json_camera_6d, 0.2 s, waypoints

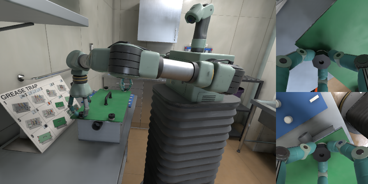R -100 -25 1049, -6 95 32, 43 31 -85, 24, tips 0 -20 145, 17 8 146, -17 12 146. L -261 98 652, -7 95 31, 28 -28 92, 24, tips 0 20 146, 17 -11 146, -17 -8 146. Base. Camera 492, 7 -95 -32
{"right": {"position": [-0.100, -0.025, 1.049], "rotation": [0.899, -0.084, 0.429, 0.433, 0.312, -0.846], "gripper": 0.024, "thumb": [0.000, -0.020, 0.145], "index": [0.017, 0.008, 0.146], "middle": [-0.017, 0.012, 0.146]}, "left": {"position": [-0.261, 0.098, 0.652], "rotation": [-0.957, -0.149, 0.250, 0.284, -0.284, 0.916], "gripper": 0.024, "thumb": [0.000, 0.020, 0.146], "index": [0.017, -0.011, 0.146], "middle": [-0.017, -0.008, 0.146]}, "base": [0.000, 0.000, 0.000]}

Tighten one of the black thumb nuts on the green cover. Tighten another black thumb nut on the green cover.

{"right": {"position": [-0.102, -0.025, 1.047], "rotation": [0.962, 0.146, -0.229, -0.263, 0.292, -0.920], "gripper": 0.009, "thumb": [0.000, -0.002, 0.137], "index": [-0.008, -0.001, 0.131], "middle": [0.006, -0.003, 0.131]}, "left": {"position": [-0.262, 0.098, 0.651], "rotation": [-0.513, -0.303, 0.803, 0.855, -0.107, 0.507], "gripper": 0.009, "thumb": [0.000, 0.001, 0.136], "index": [-0.006, 0.006, 0.130], "middle": [0.010, 0.001, 0.131]}, "base": [0.000, 0.000, 0.000]}
